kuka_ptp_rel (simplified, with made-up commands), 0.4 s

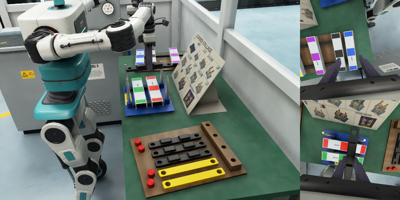R joints 99 15 -89 93 -81 93 69, 435 -17 1030, 0 0 -100, 14 -99 0, 29. L joints 96 84 -83 105 94 -102 -68, 379 460 1038, 0 0 -100, -100 -1 0, 68. Torso joints 399. Base. Camera 440 -1099 1539, -1 84 -55, 100 -2 -4

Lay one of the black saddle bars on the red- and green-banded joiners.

R: PTP_REL {A1 0.15, A2 -10.73, A3 0.32, A4 -5.70, A5 0.34, A6 -0.69, A7 6.31}
R: GRIP(1.1)
